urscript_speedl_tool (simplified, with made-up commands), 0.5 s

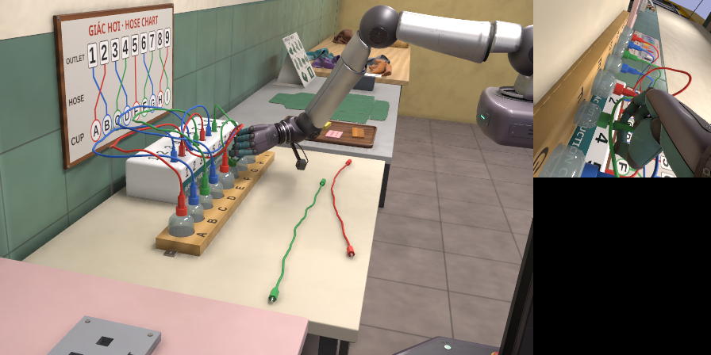R -71 468 1428, -93 31 19, -23 -11 -97, 2, tips 16 33 107, 19 55 109, 6 46 62, -10 43 56, -22 42 51. Base. Camera 566, 2 35 94, 100 -6 0

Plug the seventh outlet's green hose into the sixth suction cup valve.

speedl(in_tool([-0.010, 0.003, -0.004, 0.07, 0.17, 0.05]), a=5)
rq_move(255)
set_thumb([-0.003, -0.018, 0.013])
set_index([-0.004, 0.014, 0.014])
set_middle([0.000, 0.000, -0.002])
set_ring([0.000, 0.000, 0.000])
set_little([-0.001, 0.002, -0.002])
set_base([0.000, 0.000, 0.000])
